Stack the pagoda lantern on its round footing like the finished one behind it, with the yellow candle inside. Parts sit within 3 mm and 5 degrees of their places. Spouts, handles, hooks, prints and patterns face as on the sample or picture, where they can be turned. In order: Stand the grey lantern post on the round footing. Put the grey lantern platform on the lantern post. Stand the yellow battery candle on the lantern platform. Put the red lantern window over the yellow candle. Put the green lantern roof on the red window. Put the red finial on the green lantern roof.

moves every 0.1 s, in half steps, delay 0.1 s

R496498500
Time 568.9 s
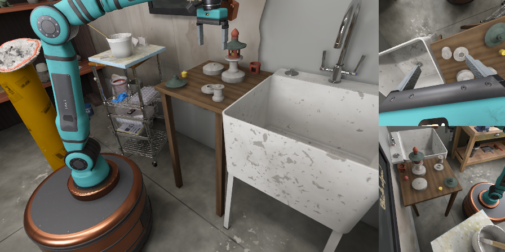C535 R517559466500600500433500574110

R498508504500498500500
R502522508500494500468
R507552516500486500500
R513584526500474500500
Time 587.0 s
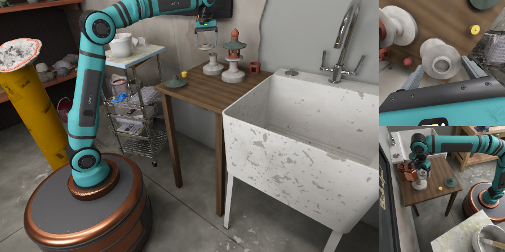C535 R515583563500600500400500505092

R393556462500538500500
R399576470500538500500
R405590477500536500500
R413596485500528500500
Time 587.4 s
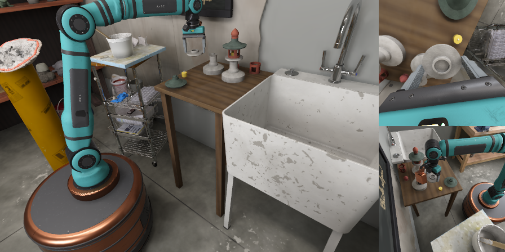C535 R497593556500600500404500528092

R424594491500522500500
R442576494
R458554496
R476528497
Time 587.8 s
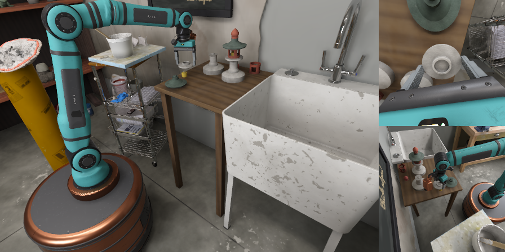C535 R485607554501600500408501539092

hold
hold
hold
R506496508500500500510
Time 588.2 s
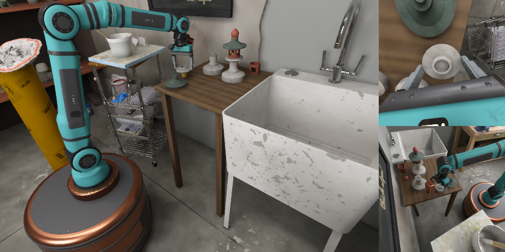C535 R483610554500600500408500539092

R515492517500500500490
R525494525500500502490
R529498525500500502460
R521502517500500502473
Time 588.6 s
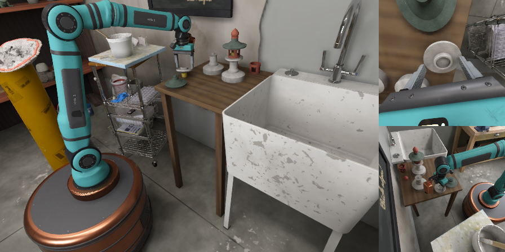C535 R486610557500600500408500539073

hold
R504510502500500500497
R500500498
hold
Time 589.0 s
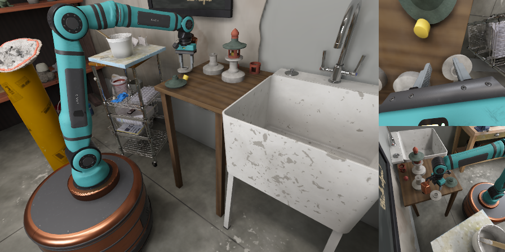C535 R488610559499600500408499539053

hold
hold
hold
R498498500500500498503
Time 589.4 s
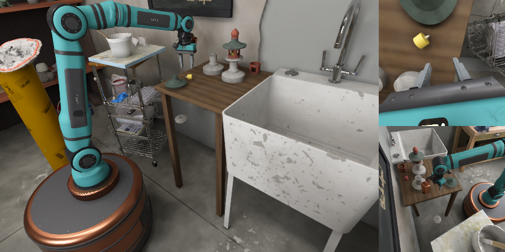C535 R488610558499600500408499539053

hold
hold
hold
hold
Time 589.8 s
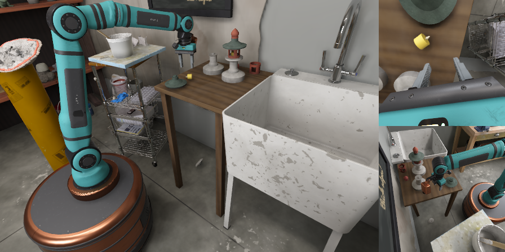C535 R488610559500600500408500539056

hold
hold
hold
hold
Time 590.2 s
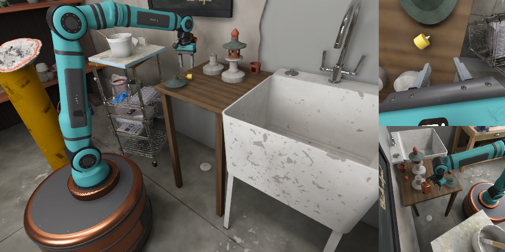C535 R488610559500600500408500539056

R503494484500498500497
R507494466500496500500
R514492435500490500500
R517494413500486500500
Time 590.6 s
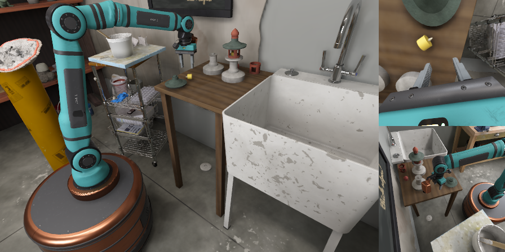C535 R489610554500600500407500537053

R515496415500486500500
R513500429
R506502458500496500503
hold
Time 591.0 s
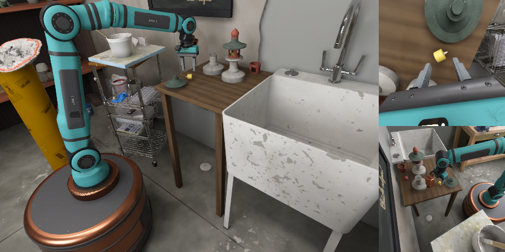C535 R491610543500600500405500532053

hold
hold
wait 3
R490490508500502500540
R481482521500504500540
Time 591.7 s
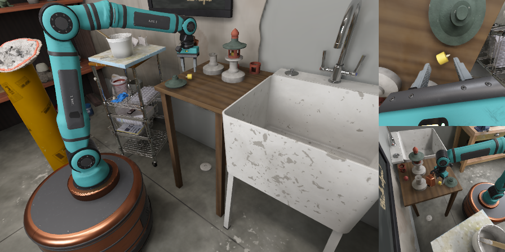C535 R491610542500600500405500531058

R460474543500508500540
R440472564500514500520
R423476585500520500500
R413484595500524500500
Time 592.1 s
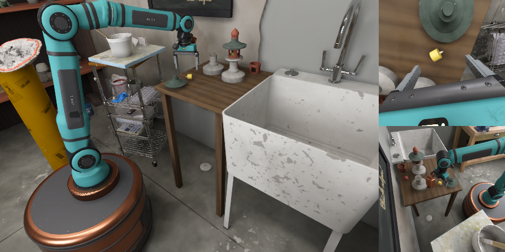C535 R485607549500600500407500536110

R410492601500528500500
R408500601500530500500
R408508601500530500500
R408516601500528500500
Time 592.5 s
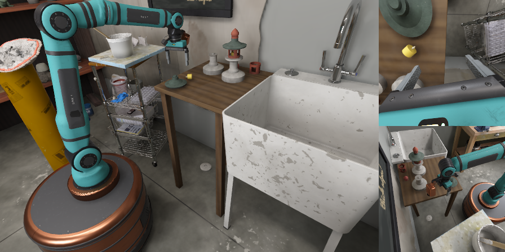C535 R473605563500600500412500548110

R411526597502524500500
R419534589502522500500
R436534568502516500500
R456528546500512500500
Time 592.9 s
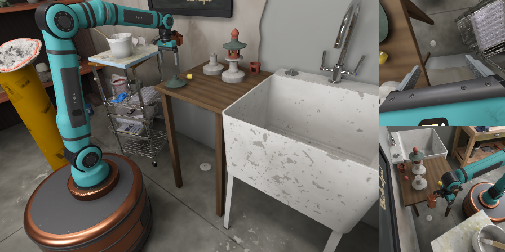C535 R458610580501600499421501562110

R477516525
hold
hold
hold
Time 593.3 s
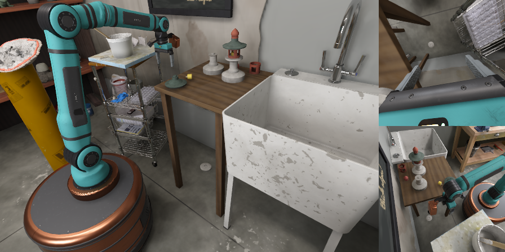C535 R454613585501600499424501565110

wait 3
R500498496
hold
hold
R500514500502500502500
R502534506
R502570514
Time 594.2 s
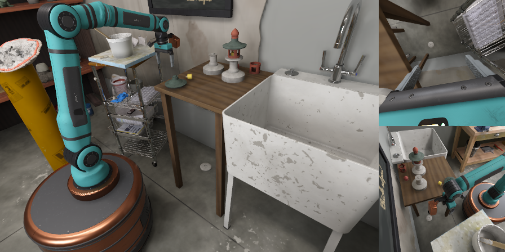C535 R454614585500600500424500564110

R505602520
R503626524
R505638524
R505644522
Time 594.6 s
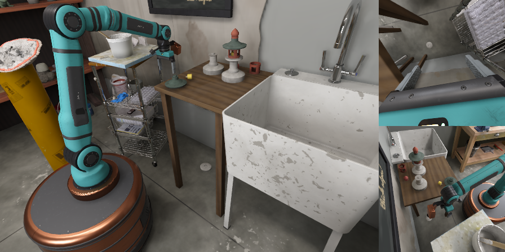C535 R455627588500600500424500564110

R505646520
R505646520502502500500
R505646518
R507644518502504500500
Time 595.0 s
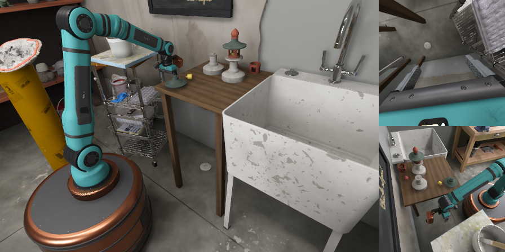C535 R456654592499600500424500565110

R506646514500506500500
R507646516500508500500
R506646514500510500500
R508646514502512498500
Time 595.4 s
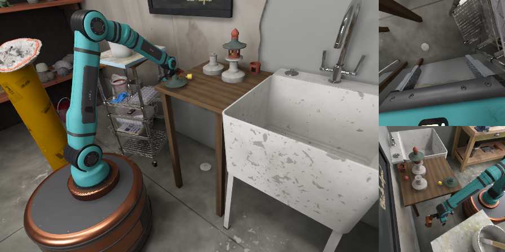C535 R457675594499600500426499567110

R508646514502514498500
R509646516502518498500
R511646518502522500500
R515646519502528498500
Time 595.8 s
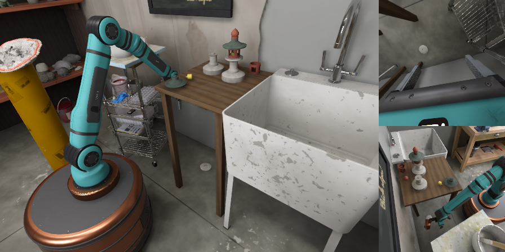C535 R458701597500600500432500573110

R517646519502532498500
R521644519504538494500
R525642521506542492500
R531636521506546490500
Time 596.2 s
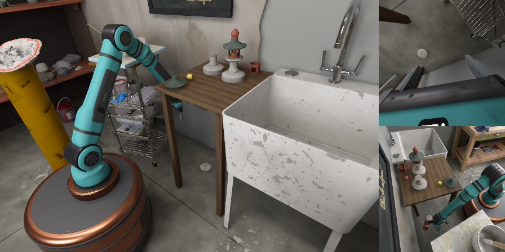C535 R460722600501600501444500583110

R535632519508548488500
R539624517505548486500
R542616512505548484500
R546608508505548482500
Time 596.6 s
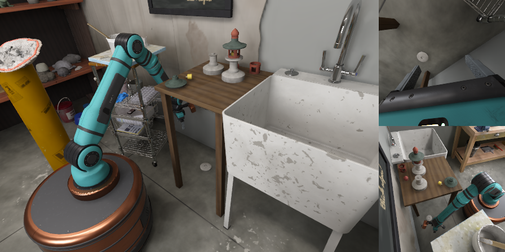C535 R466746604509600503470500595110

R548604502505548480500
R550598496503548478500
R552596492501546476500
R554592486499546474500
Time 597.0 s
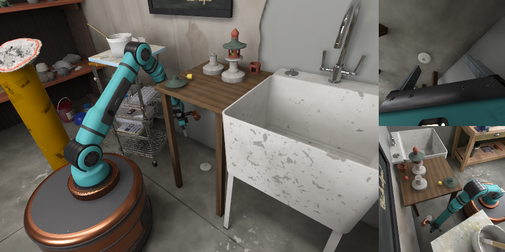C535 R474763604520598501496500600110

R555590480499544474500
R555586474497544472500
R555584468495544472500
R555582464493544470500
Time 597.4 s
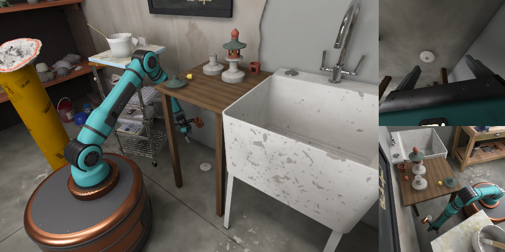C535 R482777601531595494518500598110

R553580458491542468500
R548580452487542468500
R544582446485540469500
R540588441483538469500
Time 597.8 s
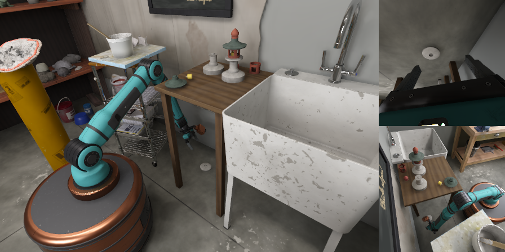C535 R491792594544587479543500590110

R536596435481536469500
R530604435481532471500
R522608439483526475500
R514594451487516482500
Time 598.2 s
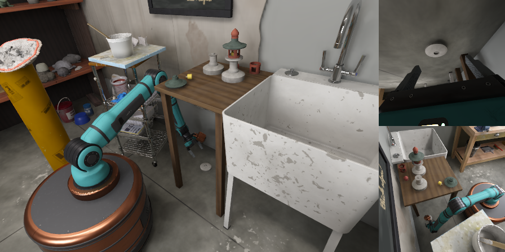C535 R497807585552576461560500580110

R507572466492508488500
R503542482
hold
hold
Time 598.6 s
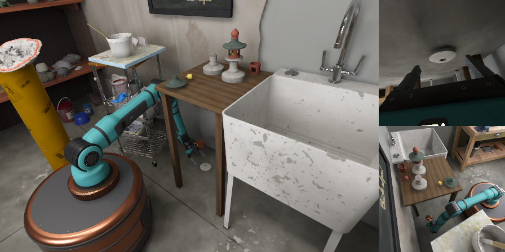C535 R498819579554571455564500577110

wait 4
R500496502
hold
hold
R506502496
R514510488
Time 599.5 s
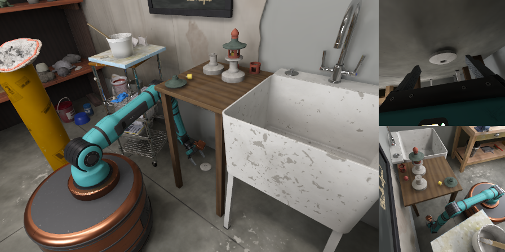C535 R498819579554571455564500577110

R527520477500502500500
R537528471
R543532466
R543532464
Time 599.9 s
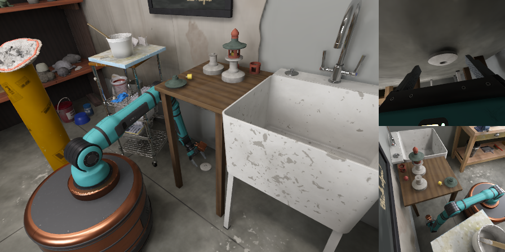C535 R502823576554571454565500576110

R539528469
R533522473
R525516479
R518510487
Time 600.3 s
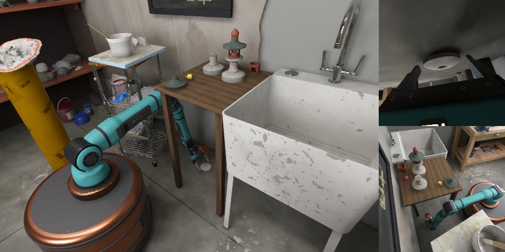C535 R508827571554571454565500576110

hold
hold
hold
R500496498500500500472
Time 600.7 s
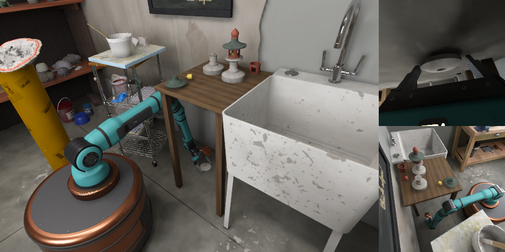C535 R510829570554571454565500576110

hold
hold
hold
hold
hold
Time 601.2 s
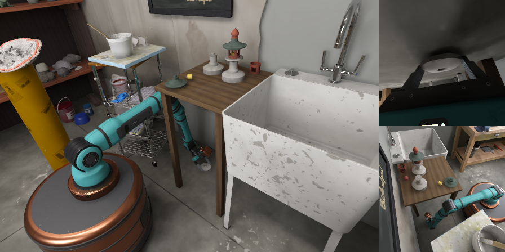C535 R510829570554571454565500576092

R490488510
R477476521
R457452542502500500500
R442428556502498502500
R436404568506494506500
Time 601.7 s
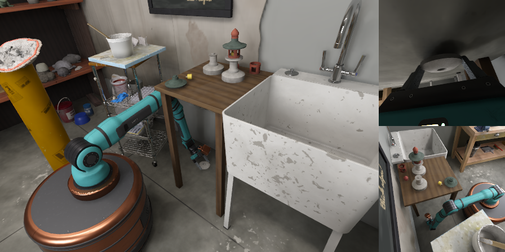C535 R505824575554571455564500576092

R440386568508490512500
R448378568513482518500
R456376566515476523500
R456384562517470527500
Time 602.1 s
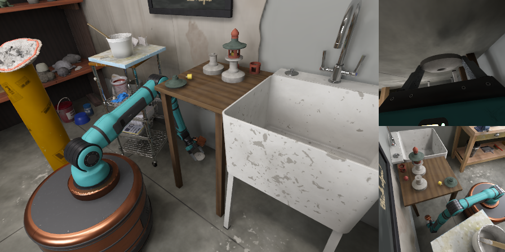C535 R496806585552577463558500581092

R456392558517466529500
R456400550517462531500
R454404544515460531500
R451406538513458530500
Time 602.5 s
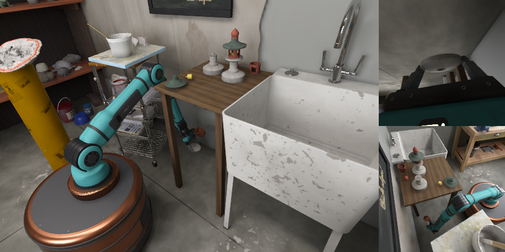C535 R489790594544588480541501591092

R449406534511458530500
R447404526509456528500
R445404522507456528500
R444402514505454526500
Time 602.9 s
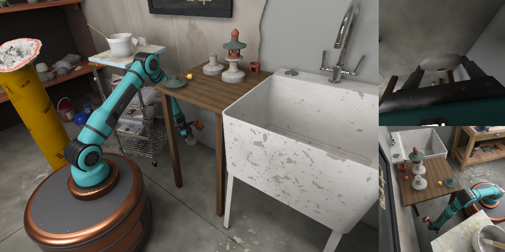C535 R481775599532594494518500598092

R442400510503454524500
R444398504503452524500
R444394498501452522500
R446392492499452522500
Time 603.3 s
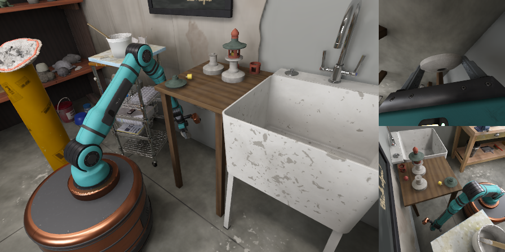C535 R472760600521598501493500600092

R445388486497452520500
R445382480497452518500
R447374476497452516500
R449366470495452516500
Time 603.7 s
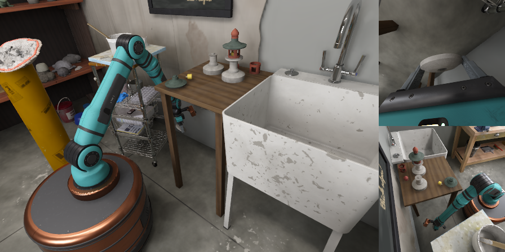C535 R463742598510599504467500594092

R453360466495452514500
R457356462494456512500
R461354461494460510500
R465352461494464506500
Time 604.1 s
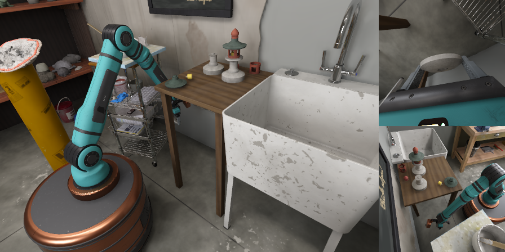C535 R456724593504600503447500585092

R467354461496468506500
R471352461496470504500
R473352463498474504500
R475350463498478502500
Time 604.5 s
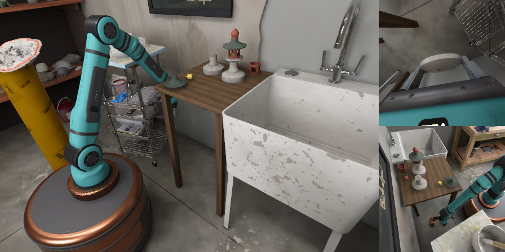C535 R451698587500600501431500573092

R475350463500482500500
R477350463500484500500
R477352465500486500500
R475352465500488500500
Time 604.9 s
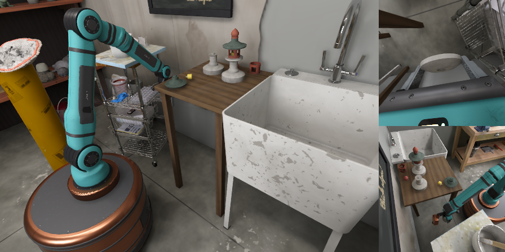C535 R447675581500600501425500566092

R475352465498490500500
R475352463500492500500
R477352463500494500500
R477352461500494500500
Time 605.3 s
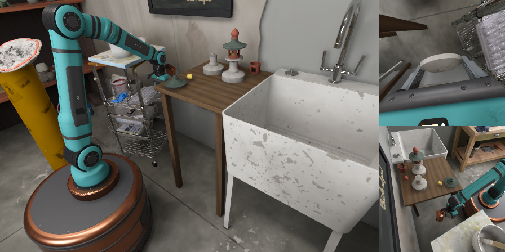C535 R443652576500600501421500562092

R477352461500496500500
R479354461
R481354459502498498500
R484354457504500498500
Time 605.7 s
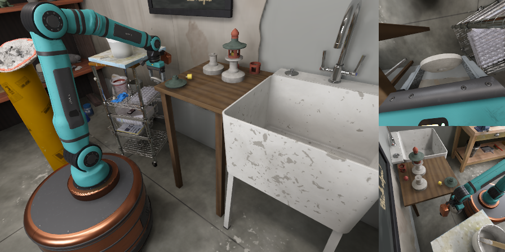C535 R440631571501600501420500560092

R488354454506500496500
R496356448508502496500
R506362444510502494500
R526372431514504490500
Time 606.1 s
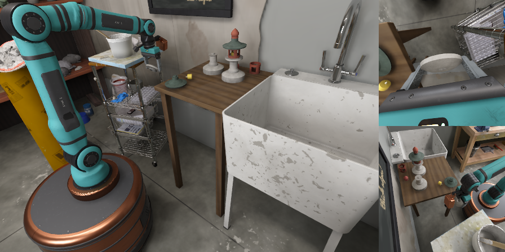C535 R438606562503600505420499560092

R547386422517506485500
R571410411521506481500
R589432405523506479500
R601456400525506479500
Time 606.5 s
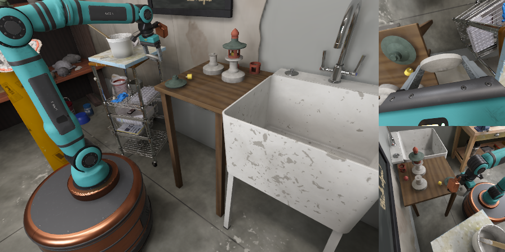C535 R448590549512598516422499563092

R606472398525506477500
R608488396525506477500
R606498394525506477500
R604508390523506477500
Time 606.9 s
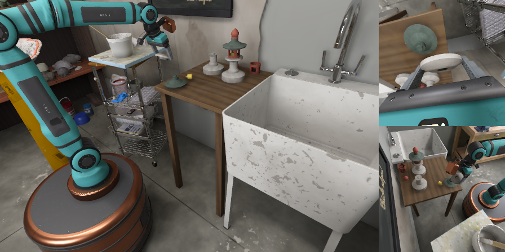C535 R465587533523593529424499565092

R600516388523506477500
R594522385523506477500
R590528383523504477500
R586538381521504477500
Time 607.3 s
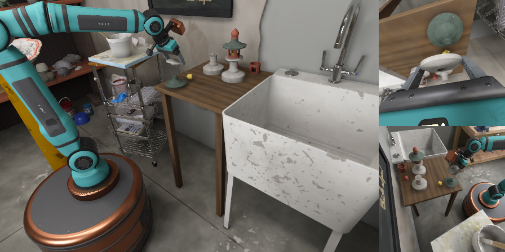C535 R480590516534585540425499567092

R582546383519504479500
R578560387517504481500
R574572395517504483500
R569588409513502486500
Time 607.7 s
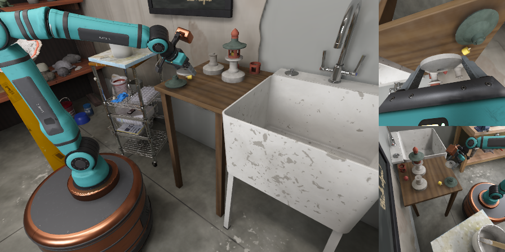C535 R493599498544576549426499568092

R559596426512502488500
R544590448
R529570471
R513542486
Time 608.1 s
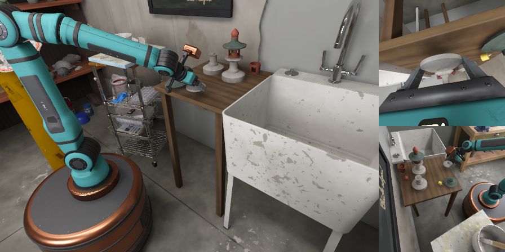C535 R501612489548571552427499568092

hold
hold
hold
hold
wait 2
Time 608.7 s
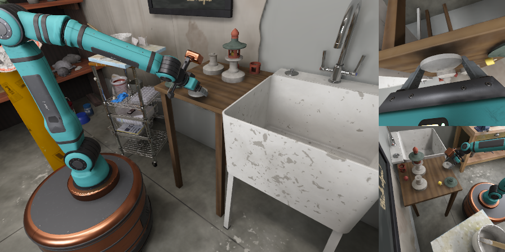C535 R502616488548571552427500568092

R496498500
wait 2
R492502502
R488506504
R488512504
R492514502
R496512500
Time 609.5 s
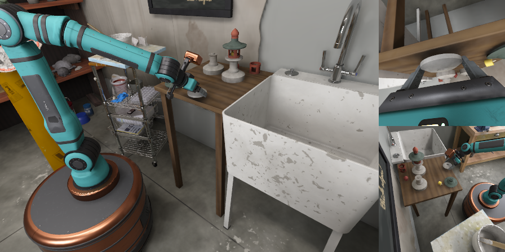C535 R501617488548571552427500568092

R498510500
hold
hold
hold
